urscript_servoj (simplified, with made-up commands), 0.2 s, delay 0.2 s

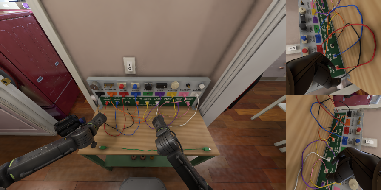R joints -6 15 -37 134 -29 -74 -23, 418 -113 946, 54 -54 -65, 72 70 1, 16, tips 12 19 105, 13 59 105, 5 37 62, -8 34 55, -18 33 50. L joints 6 64 -42 131 -10 -57 13, 451 275 926, 55 53 -64, -70 71 -1, 15, tips 12 -20 105, 13 -59 105, 5 -36 62, -8 -33 55, -18 -33 50. Torso joints 789. Base. Head 0 45. Camera 133 2 1462, 71 0 -71, 0 -100 0
right: servoj([-0.1003, 0.2612, -0.6437, 2.3431, -0.5042, -1.2914, -0.4082])
right: rq_move(203)
right: set_thumb([0.012, 0.019, 0.105])
right: set_index([0.013, 0.059, 0.105])
right: set_middle([0.005, 0.037, 0.062])
right: set_ring([-0.008, 0.034, 0.055])
right: set_little([-0.018, 0.033, 0.050])
left: servoj([0.1063, 1.1153, -0.7352, 2.2872, -0.1668, -0.9918, 0.2301])
left: rq_move(206)
left: set_thumb([0.012, -0.020, 0.105])
left: set_index([0.013, -0.059, 0.105])
left: set_middle([0.005, -0.036, 0.062])
left: set_ring([-0.008, -0.033, 0.055])
left: set_little([-0.018, -0.033, 0.050])
set_torso([0.789])
set_base([0.000, 0.000, 0.0000])
set_head([0.0000, 0.7849])

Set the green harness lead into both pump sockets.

right: servoj([-0.4103, 0.2392, -0.3550, 2.4325, -0.6311, -1.1895, -0.3319])
right: set_middle([0.005, 0.037, 0.063])
left: servoj([-0.0342, 0.8995, -0.7469, 2.3944, -0.4240, -1.4066, 0.2807])
left: rq_move(205)
left: set_thumb([0.012, -0.020, 0.104])
left: set_index([0.012, -0.059, 0.105])
left: set_ring([-0.008, -0.034, 0.054])
set_base([0.000, 0.000, -0.0002])
set_head([0.0018, 0.7872])
